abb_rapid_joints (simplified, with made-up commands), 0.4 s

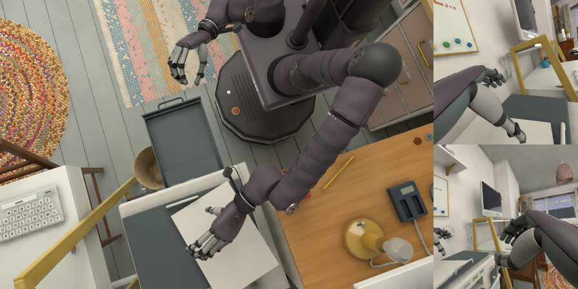R joints -21 7 31 146 20 -56 11, 439 124 391, 43 80 -41, 75 -8 65, 30, tips 15 18 140, 21 62 141, 4 63 141, -12 63 136, -27 66 121. L joints 57 -3 12 112 126 21 -125, 553 544 350, 66 6 -75, -57 -60 -56, 114, tips 15 24 137, 21 -109 141, 4 -109 140, -13 -110 136, -28 -111 118. Torso joints 405. Camera 470 458 1201, -5 -15 -99, -94 33 0
T_ROB_R: MoveAbsJ [-20.9,7.2,31.3,145.9,19.5,-56.5,11.0], v10, fine, tool0;
T_ROB_R: g_MoveTo 30.1;
T_ROB_R: Set_thumb [15.3,17.5,139.6];
T_ROB_R: Set_index [21.0,62.4,140.8];
T_ROB_R: Set_middle [4.1,62.9,140.7];
T_ROB_R: Set_ring [-12.5,63.4,136.1];
T_ROB_R: Set_little [-27.3,65.8,120.8];
T_ROB_L: MoveAbsJ [56.6,-3.3,11.7,111.8,126.4,20.5,-125.1], v10, fine, tool0;
T_ROB_L: g_MoveTo 114.2;
T_ROB_L: Set_thumb [15.1,24.4,137.4];
T_ROB_L: Set_index [21.1,-109.3,140.6];
T_ROB_L: Set_middle [4.0,-109.3,140.5];
T_ROB_L: Set_ring [-12.5,-110.0,135.9];
T_ROB_L: Set_little [-28.1,-111.1,118.1];
Set_torso [404.5];

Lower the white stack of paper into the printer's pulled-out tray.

T_ROB_R: MoveAbsJ [-23.6,23.6,30.1,143.7,1.2,-66.2,-0.7], v300, fine, tool0;
T_ROB_R: g_MoveTo 18.2;
T_ROB_R: Set_thumb [14.9,21.9,140.0];
T_ROB_R: Set_index [21.4,62.1,140.9];
T_ROB_R: Set_middle [4.1,62.2,140.3];
T_ROB_R: Set_ring [-12.5,63.0,136.1];
T_ROB_R: Set_little [-27.3,65.5,120.8];
T_ROB_L: MoveAbsJ [47.9,14.2,14.0,93.8,132.8,10.9,-149.8], v300, fine, tool0;
